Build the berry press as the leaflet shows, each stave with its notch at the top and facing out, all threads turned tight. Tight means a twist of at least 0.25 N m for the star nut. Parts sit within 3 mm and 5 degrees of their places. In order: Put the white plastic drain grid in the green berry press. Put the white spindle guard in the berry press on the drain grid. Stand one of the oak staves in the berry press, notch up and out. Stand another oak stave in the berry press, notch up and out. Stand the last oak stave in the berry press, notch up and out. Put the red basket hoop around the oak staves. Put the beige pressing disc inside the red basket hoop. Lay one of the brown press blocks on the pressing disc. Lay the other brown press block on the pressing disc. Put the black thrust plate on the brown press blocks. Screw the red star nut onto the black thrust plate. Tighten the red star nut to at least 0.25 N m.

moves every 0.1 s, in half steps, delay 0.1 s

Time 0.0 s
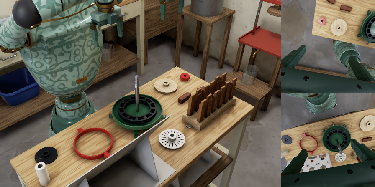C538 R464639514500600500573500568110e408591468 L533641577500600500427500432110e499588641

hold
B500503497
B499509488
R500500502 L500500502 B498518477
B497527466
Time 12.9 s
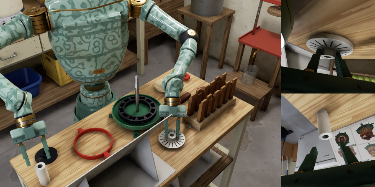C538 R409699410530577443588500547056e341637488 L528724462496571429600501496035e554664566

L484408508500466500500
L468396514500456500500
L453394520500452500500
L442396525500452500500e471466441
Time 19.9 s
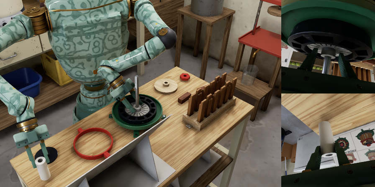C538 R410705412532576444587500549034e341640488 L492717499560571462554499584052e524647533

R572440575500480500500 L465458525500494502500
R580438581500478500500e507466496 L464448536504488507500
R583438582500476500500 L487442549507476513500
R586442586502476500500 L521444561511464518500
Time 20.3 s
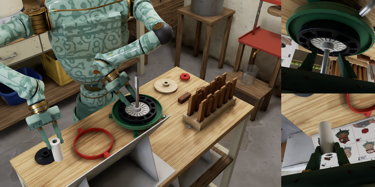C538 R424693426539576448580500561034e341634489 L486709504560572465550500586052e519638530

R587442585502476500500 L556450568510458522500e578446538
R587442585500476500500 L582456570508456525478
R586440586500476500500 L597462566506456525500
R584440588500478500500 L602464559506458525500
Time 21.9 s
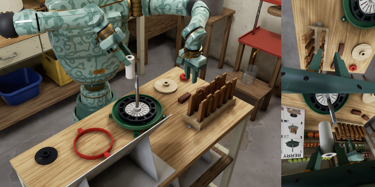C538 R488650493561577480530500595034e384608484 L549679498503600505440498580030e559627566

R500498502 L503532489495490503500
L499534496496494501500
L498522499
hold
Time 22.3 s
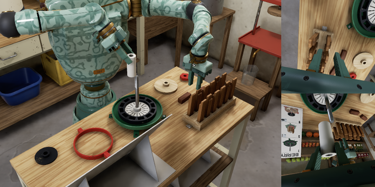C538 R488650493561577481530500596034e385607484 L552684494500600501432499574030e559630566

hold
L500500502
R501498504 L500500502
R512498515
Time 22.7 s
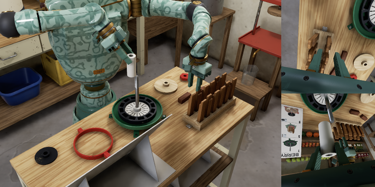C538 R488650493561576481530500596034e385607484 L552685494500600500432500573030e560631566

R523498527
R525504527
R519510520500500498500
R509518510
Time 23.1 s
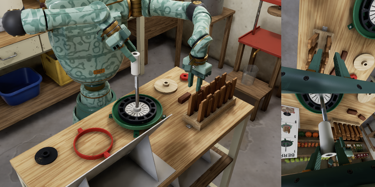C538 R493650498561577481530500595034e390606485 L552685494500600500432500574030e560631566

R501524506
R499532502
R499538502
R500552500
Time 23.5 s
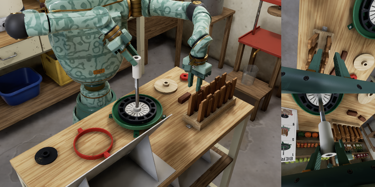C538 R493656499562576481530500595034e391609484 L552685494500600500432500574030e560631566

R500566500
R499574502
R499576502
R499576502
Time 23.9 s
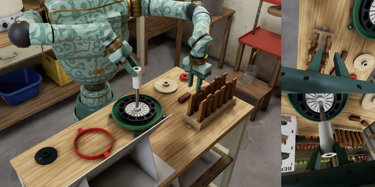C538 R493670498562576481530500595034e393616482 L552685494500600500432500574030e560631566

R499576502
R498576500
R498572500
R500556502
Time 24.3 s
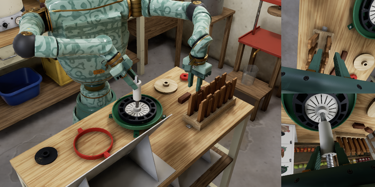C538 R493687498562576480530500595034e395626481 L552685494500600500432500574030e560631566

R500540502
R499528502
R499522502
R500512500
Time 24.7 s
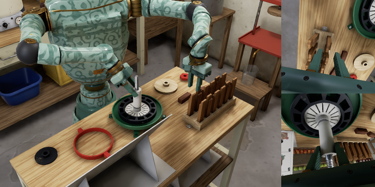C538 R493695498562576480530501595034e397632480 L552685494500600500432500574030e560631566

hold
hold
R499498502
R499498502500500500518 L500500500
L500512500
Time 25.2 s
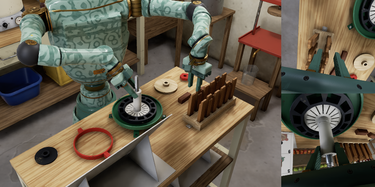C538 R493696498562576480530500595034e397633480 L552685494500600500432500574030e560631566

L499524502
L499538502
R498496500 L500546500
R486484503 L500544500
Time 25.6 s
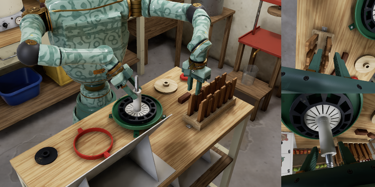C538 R493696498562576480530500595052e397633480 L551692494500600501432499574030e560634566

R475470506500502500500 L500532502
R465460509502512501500 L499516502498500500500
R461458508503526503500 L500504500498500500470
R456474497504550509500 L500500500
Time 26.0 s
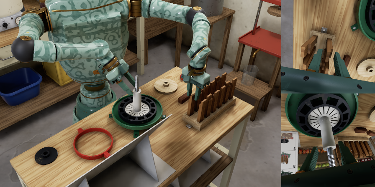C538 R488690500560577478535499594052e393629480 L551697494500600500432500574030e560637566

R450492484508574515500
R444504475512588514500
R440512474514590513486
R437518472515592511500
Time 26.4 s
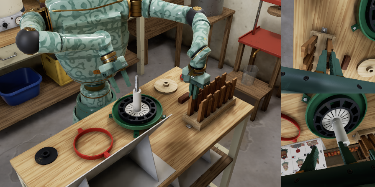C538 R477688496536583457578499563052e398622482 L552697494499600500432500574009e560637566

R437520472517592508500
R438520474518592506500
R438522476517592504500e497528495
R439524478516592500500
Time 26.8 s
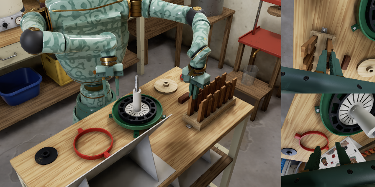C538 R464692490502590456600499502038e402623483 L552697494499600500432500574009e560637566

R441524478516590496500
R441524480515590494500
R445524479515590492500
R447524478514590488500e441552488
